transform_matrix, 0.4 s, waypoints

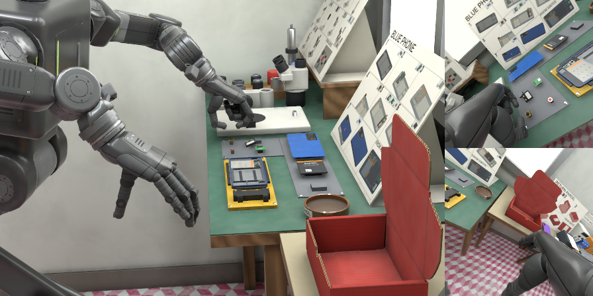R 375 -391 868, 0 0 -100, 100 0 0, 96, tips 15 -12 123, 21 106 124, 4 106 125, -13 107 122, -28 104 102. L 400 241 788, 0 0 -100, -98 -19 0, 10, tips 17 -29 107, 18 -65 108, 6 -43 74, -10 -40 66, -21 -39 59. Base. Camera 649 -1332 1329, -16 92 -35, 99 15 -5
right matrix: 0.000 1.000 0.001 0.375 1.000 0.000 -0.003 -0.391 -0.003 0.001 -1.000 0.868; gripper: 0.096; thumb: 0.015 -0.012 0.123; index: 0.021 0.106 0.124; middle: 0.004 0.106 0.125; ring: -0.013 0.107 0.122; little: -0.028 0.104 0.102
left matrix: 0.190 -0.982 0.001 0.400 -0.982 -0.190 0.001 0.241 0.000 -0.001 -1.000 0.788; gripper: 0.010; thumb: 0.017 -0.029 0.107; index: 0.018 -0.065 0.108; middle: 0.006 -0.043 0.074; ring: -0.010 -0.040 0.066; little: -0.021 -0.039 0.059
base: 0.000 0.000 0.000

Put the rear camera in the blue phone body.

right matrix: -0.001 1.000 0.000 0.375 1.000 0.001 -0.002 -0.391 -0.002 0.000 -1.000 0.868
left matrix: 0.188 -0.982 0.001 0.400 -0.982 -0.188 0.002 0.239 -0.002 -0.001 -1.000 0.778; thumb: 0.017 -0.030 0.106
